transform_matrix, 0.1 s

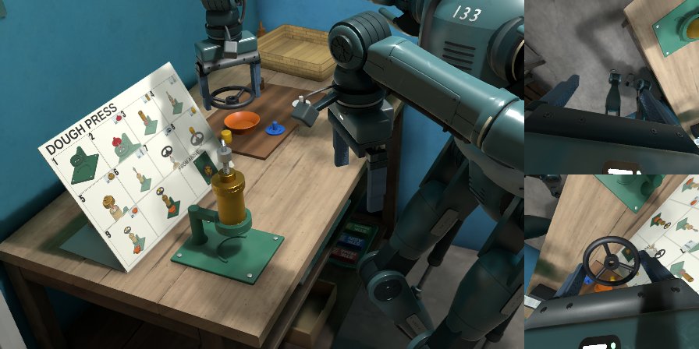R 472 -177 240, 0 -1 -100, 99 14 0, 93. L 377 225 276, 0 0 -100, 0 -100 0, 110. Base. Camera 660 873 767, -18 -81 -56, -96 27 -8
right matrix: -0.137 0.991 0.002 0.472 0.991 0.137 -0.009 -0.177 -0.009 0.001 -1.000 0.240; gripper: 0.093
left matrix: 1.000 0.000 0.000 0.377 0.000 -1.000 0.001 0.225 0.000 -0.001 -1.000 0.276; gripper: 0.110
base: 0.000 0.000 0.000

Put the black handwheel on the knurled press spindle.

right matrix: -0.188 0.982 0.004 0.490 0.982 0.188 -0.003 -0.118 -0.003 0.004 -1.000 0.267; gripper: 0.083
left matrix: 1.000 0.000 0.000 0.377 0.000 -1.000 0.000 0.225 0.000 0.000 -1.000 0.275
